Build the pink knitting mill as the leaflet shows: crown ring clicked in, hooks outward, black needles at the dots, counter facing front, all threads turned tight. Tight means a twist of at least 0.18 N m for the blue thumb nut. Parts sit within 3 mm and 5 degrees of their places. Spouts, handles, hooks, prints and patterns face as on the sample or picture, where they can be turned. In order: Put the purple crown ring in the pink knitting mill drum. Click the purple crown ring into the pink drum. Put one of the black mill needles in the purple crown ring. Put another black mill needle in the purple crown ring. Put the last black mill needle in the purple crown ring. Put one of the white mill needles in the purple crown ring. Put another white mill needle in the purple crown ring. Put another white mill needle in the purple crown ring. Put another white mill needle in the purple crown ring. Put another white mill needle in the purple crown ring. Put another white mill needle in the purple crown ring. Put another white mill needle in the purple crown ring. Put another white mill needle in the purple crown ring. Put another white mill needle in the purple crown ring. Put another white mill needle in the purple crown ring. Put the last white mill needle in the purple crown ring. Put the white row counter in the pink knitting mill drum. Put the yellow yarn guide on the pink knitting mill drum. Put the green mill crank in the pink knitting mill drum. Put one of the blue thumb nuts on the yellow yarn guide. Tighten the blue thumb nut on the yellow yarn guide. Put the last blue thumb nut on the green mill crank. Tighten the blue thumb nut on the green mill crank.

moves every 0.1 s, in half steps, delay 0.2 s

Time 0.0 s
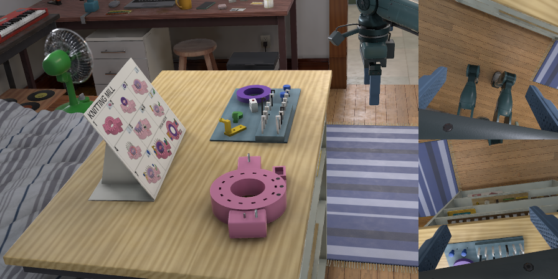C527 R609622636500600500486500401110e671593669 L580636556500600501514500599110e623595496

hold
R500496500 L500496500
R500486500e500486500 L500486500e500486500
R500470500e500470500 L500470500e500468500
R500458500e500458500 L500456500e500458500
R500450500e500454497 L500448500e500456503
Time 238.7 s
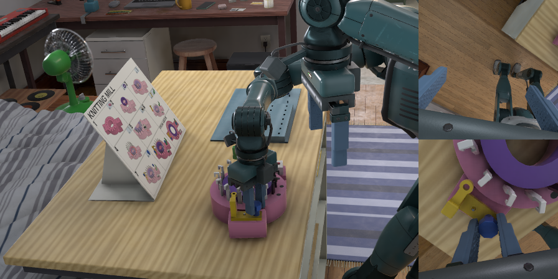C527 R507683515499600501574500568025e527635587 L534605443499600500489500599110e598579413

R501500501500536500500
R503500500500536500500
R503500500500538500500
R501500499500538500500
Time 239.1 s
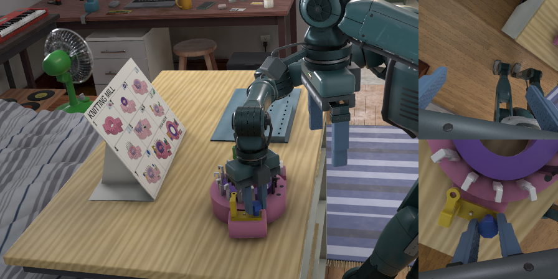C527 R508683515499600501589500545025e527636587 L534605443499600500489500599110e598579413

R500500500500534500500
R500500500500498500500
hold
hold
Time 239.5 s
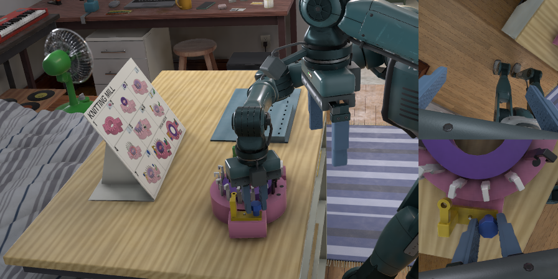C527 R508683515499600501596500527024e527637587 L534605443499600500489500599110e598579413

hold
hold
R500500500500518500490
R500500500500534500500
R500500500500528500500
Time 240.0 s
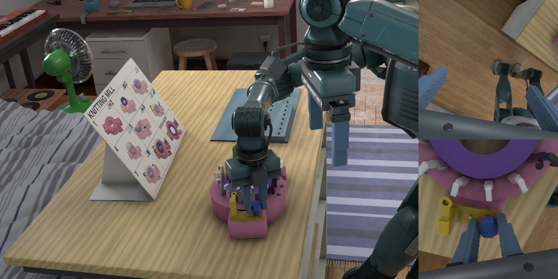C527 R508683515499600501595500530024e527637587 L534605443499600500489500599110e598579413

hold
hold
hold
hold
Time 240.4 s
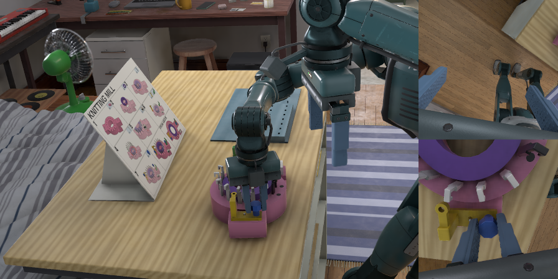C527 R508683515500600501599500514024e527637587 L534605443499600500489500599110e598579413

R500500500500458500510
R500500500500414500500
R500500500500396500500
R500500500500396500500
R500500500500396500500
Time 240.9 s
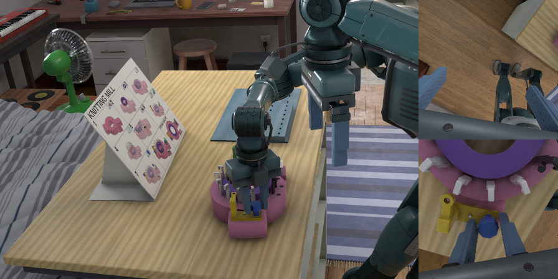C527 R508683515499600501585500552034e527635587 L534605443499600500489500599110e598579413

R500500500500394500500
R500500500501394499500
R500500500501402499500
R500498500500440500500
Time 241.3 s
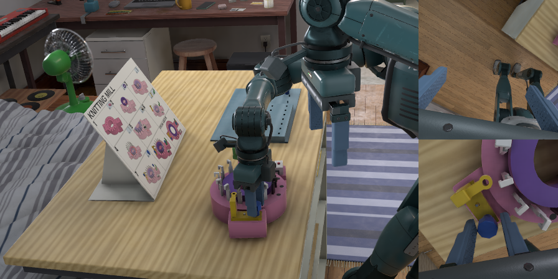C527 R508683515499600501533500594034e526633588 L534605443499600500489500599110e598579413

R500500500500478500500
hold
hold
R501500499500502500466
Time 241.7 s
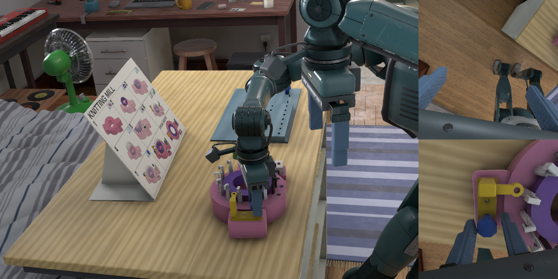C527 R508683515499600501486499599034e526632588 L534605443499600500489500599110e598579413

hold
R500500500
hold
hold
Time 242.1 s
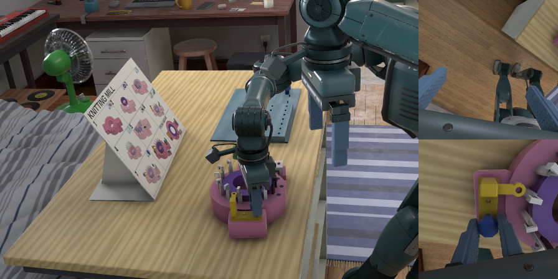C527 R508683515499600501487499599024e526632587 L534605443499600500489500599110e598579413

hold
R499500501500516500500
R499500501500530500500
R499500501500524500500
hold
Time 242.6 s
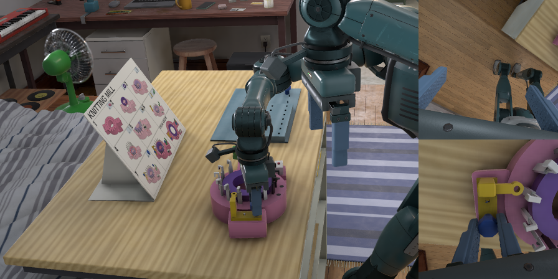C527 R508683515499600501497499600024e526632587 L534605443499600500489500599110e598579413

hold
R500500503500504500512
hold
hold
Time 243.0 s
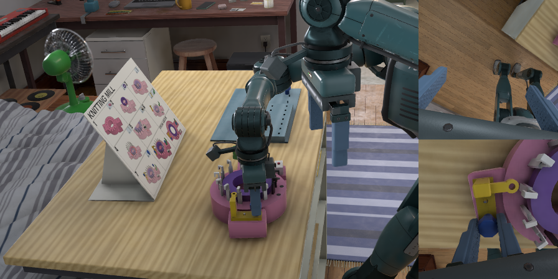C527 R508683515500600501500499600025e526632587 L534605443499600500489500599110e598579413

hold
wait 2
R500482500500500500506
R501462501500498500500
R505436518500492500500
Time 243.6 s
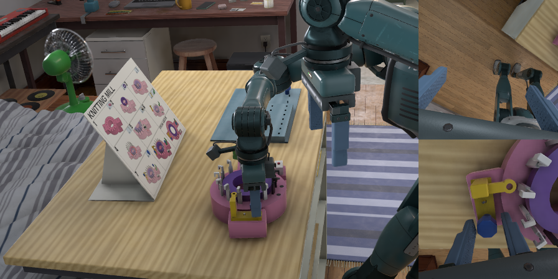C527 R508683515500600501502499600036e526632588 L534605443499600500489500599110e598579413

R511422542500484500500
R517434571500478500500e498460571
R519456592500474500500e505464590
R523476604501472499500e516482605
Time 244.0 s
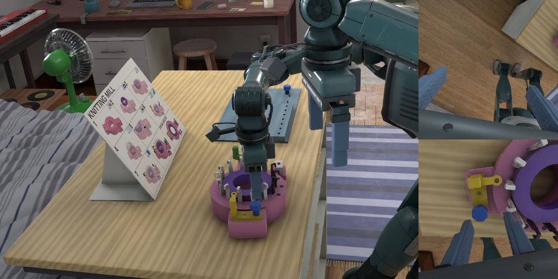C527 R509669521499600501494499600042e525624596 L534605443499600500489500599110e598579413

R524490608500470497500e524492605
R524502611500470497500e534500609
R523508609501470499500e542508605
R521508608501470499500
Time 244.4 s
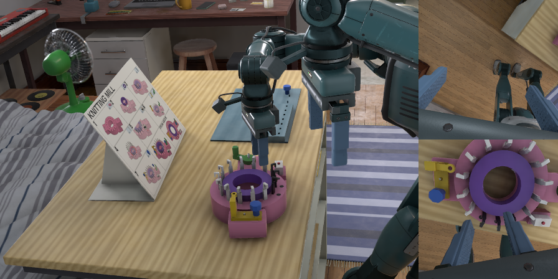C527 R514664544499600500472500596042e530622620 L534605443499600500489500599110e598579413

R521510608501472499500
R521510608500472500500
R523512609500470500500
R523510609501470499500
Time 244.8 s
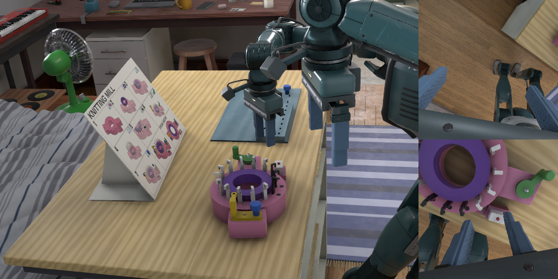C527 R519666568499600500452499588042e543623641 L534605443499600500489500599110e598579413

R523510609501472499500
R523510609501472499500
R523510606500470500500
R521510608500470500500
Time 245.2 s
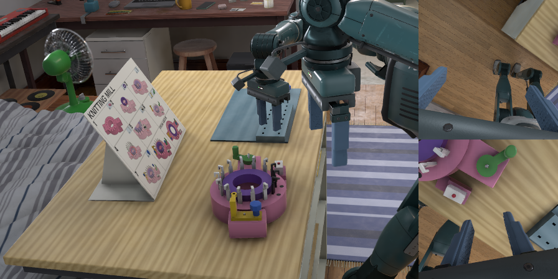C527 R523668589500600500436500577042e558623655 L534605443499600500489499599110e598579413

R523510606500470500500
R523510609501470499500
R522510611501470499500
R521510608500470500500
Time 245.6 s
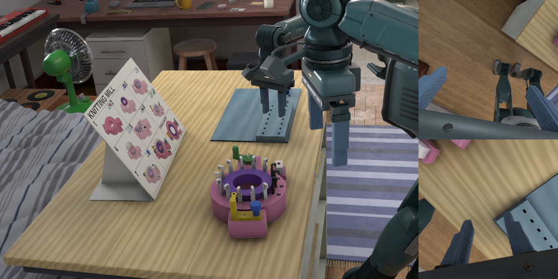C527 R528670612500600500421500561042e581620666 L534605443499600500489500599110e598579413

R523510609500470500500
R521510608501470501500
R522510611501470501500e564488498
R521510608500470500500
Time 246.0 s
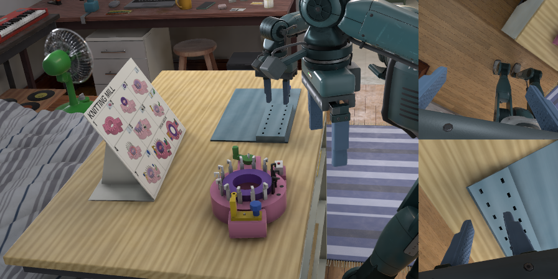C527 R534672639500600500408500540042e605614669 L534605443499600500489500599110e598579413

R521508608500470500500
R523510609501470499500
R523510606501470499500
R521510608501470501500
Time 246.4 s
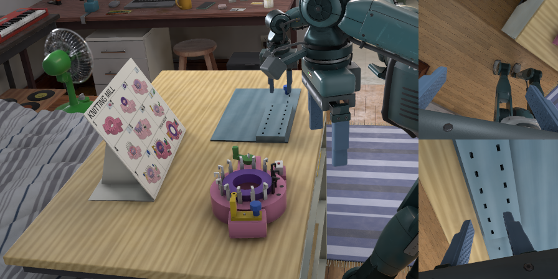C527 R538674660500600499402500522042e612613668 L534605443499600500489500599110e598579413

R521510608501470501500e506506500
R521510608500470500500
R520514607500470500500
R519530598503472500500
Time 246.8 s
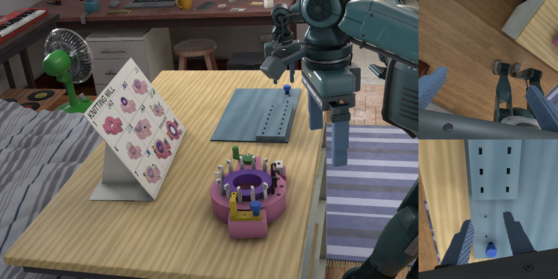C527 R543677683500600500400500500042e616612667 L534605443499600500489500599110e598579413

R516544587503476500500
R509546553500486500500
R503540521
R500522503503498500500
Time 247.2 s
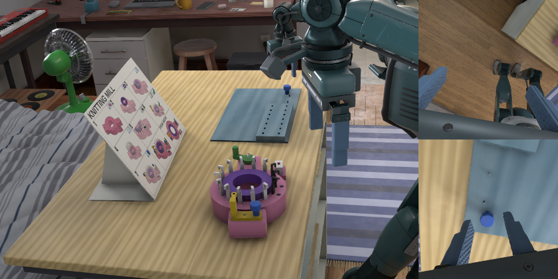C527 R547683705500600500402500480042e611613668 L534605443499600500489500599110e598579413

R500506500
hold
hold
R500512500
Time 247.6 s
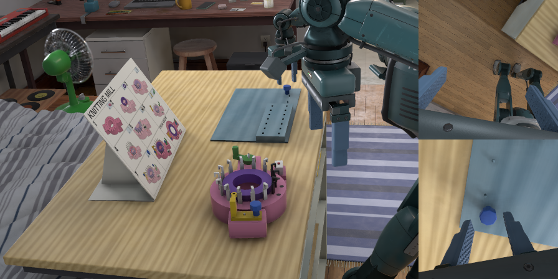C527 R547688708500600500403500477042e609614668 L534605443499600500489500599110e598579413

R499526499
R499530499
R501528499500502500500
R500516500
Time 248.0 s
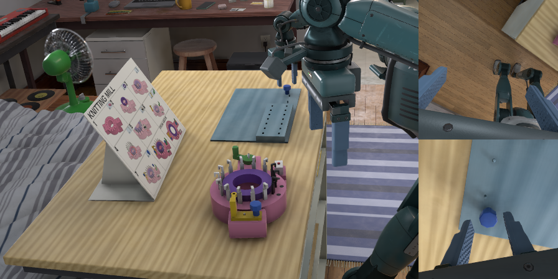C527 R547691707500600500403500477042e608614668 L534605443499600500489500599110e598579413

R500506500
hold
hold
R500500500500500500478
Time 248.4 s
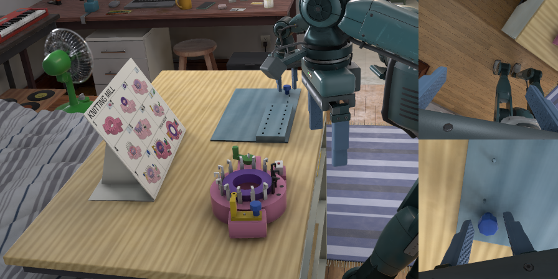C527 R547694707500600500402500478042e607615669 L534605443499600500489500599110e598579413

hold
hold
hold
hold
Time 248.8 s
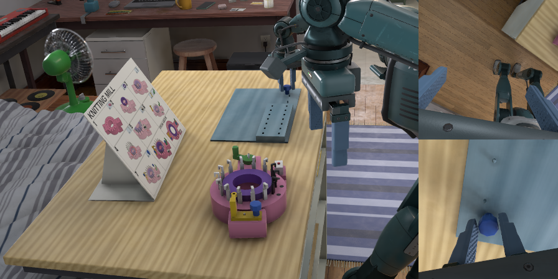C527 R548694707500600501402500478026e607615669 L534605443499600500489500599110e598579413

hold
R499500499500500500493
R499500499500500500504
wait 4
R500486500
R500472500
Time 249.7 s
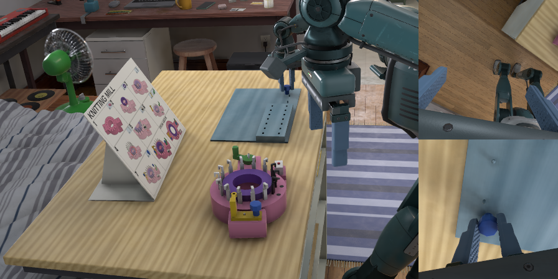C527 R547694707500600501402500478024e607615669 L534605443499600500489500599110e598579413

R501462499e514500499
R498454490499496501500e517500499
R489448461500486500500e520498499
R479450430500474500500
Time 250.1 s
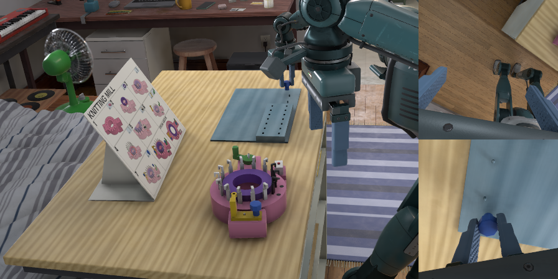C527 R547688707500600500402500478024e610614668 L534605443499600500489500599110e598579413

R472462408500468500500
R471478401499466499500
R469486397499466499500
R469488397499466499500
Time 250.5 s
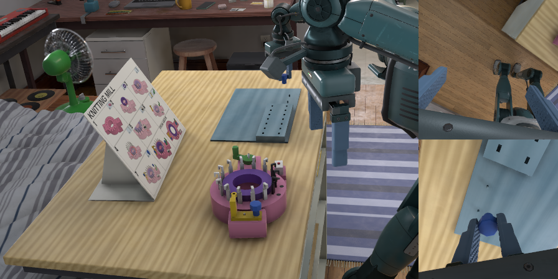C527 R543679694500600501407500462024e614613668 L534605443499600500489500599110e598579413

R469488397499464499500
R468488396499464501500
R466488394499464501500e469514504
R469490397499466499500e456518504
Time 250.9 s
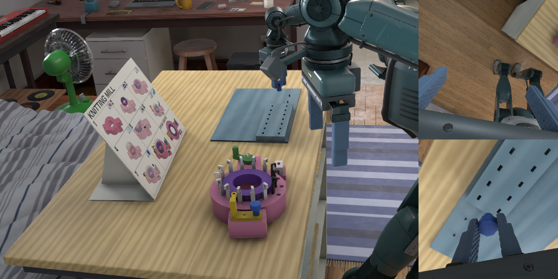C527 R537676672501600501420501439024e611613668 L534605443499600500489500599110e598579413

R469488397499466499500
R469488394500464500500
R469488397500464500500
R468488396499466501500
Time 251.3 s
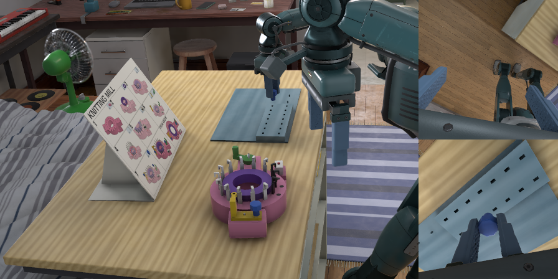C527 R529673646500600500442500419024e599616669 L534605443499600500489500599110e598579413

R468488396497466500500
R468488398499466499500
R468488396500464500500
R469488397500464500500e408510465
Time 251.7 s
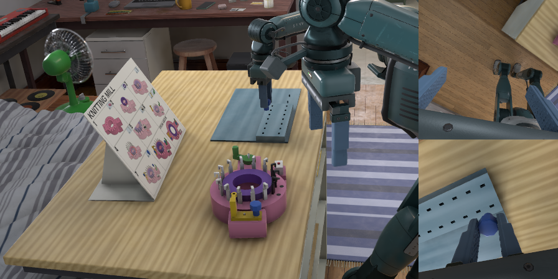C527 R523671626500600500462500408024e586619667 L534605443499600500489500599110e598579413

R469488397500464500500
R468488396500466500500
R468492396499466501500
R469500400499466501500
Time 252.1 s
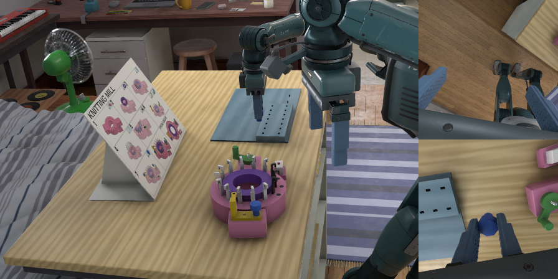C527 R516668603500600501488501401024e565622659 L534605443499600500489500599110e598578413

R473522414500470500500
R477542436500478500500
R487544467
R495534490499496501500
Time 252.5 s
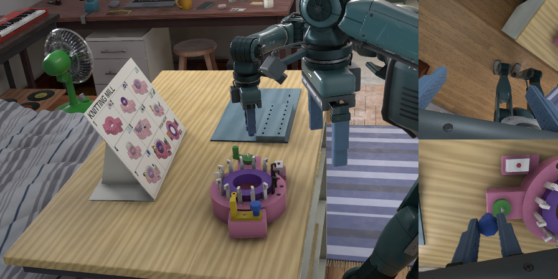C527 R509670580500600501515501401024e546626643 L534605443499600500489500599110e598578413

R499518501
hold
R500500500
hold
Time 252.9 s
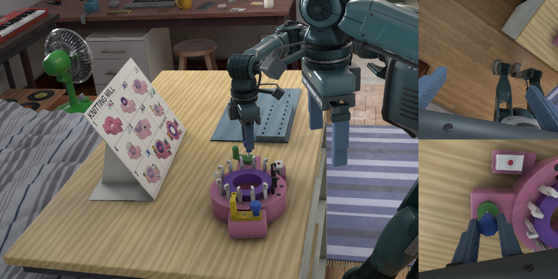C527 R508676578500600500519500402024e545628643 L534605443499600500489500599110e598578413

hold
R499502499
R497506500
R497510500
R500512500
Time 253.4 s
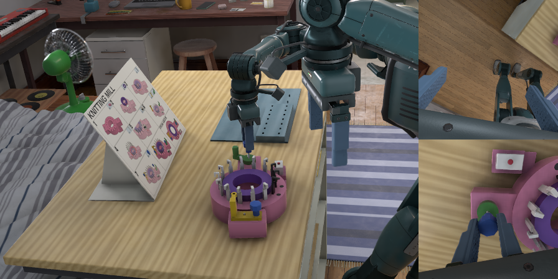C527 R507677578500600500518500402024e545628643 L534605443499600500489500599110e598578413

R500512500
R500512500
R500512500
hold
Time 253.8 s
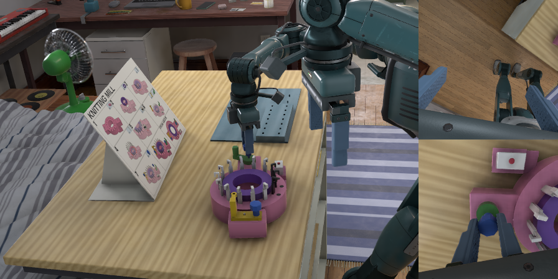C527 R507680578500600500518500402024e545630642 L534605443499600500489500599110e598578413

hold
hold
R500502500500546500500e499498499
R500502500500594500500
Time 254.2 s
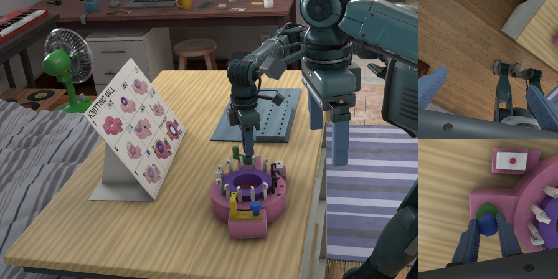C527 R507680578500600500518500402024e545630642 L534605443499600500489500599110e598578413

R500502500500610500500
R500502500500612500500
R500502500500612500500
R500502500500606500500
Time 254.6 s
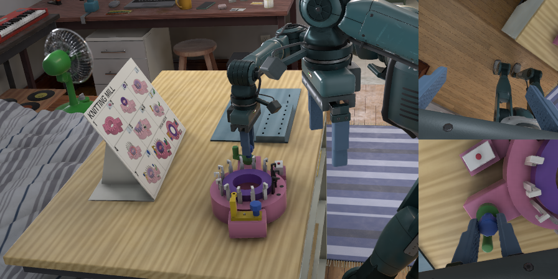C527 R507680578500600500446500416024e545630642 L534605443499600500489500599110e598579413

R500502500500582500500
R500502500500552500500
R500502500500540500500e499496499
R500502500500538500500
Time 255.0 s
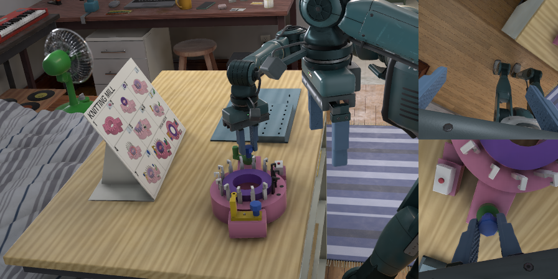C527 R507680578500600501408500461024e545632642 L534605443499600500489500599110e598579413

R500502500500538500500
R500502500500542500500
R500502500500568500500
R500502500500594500500
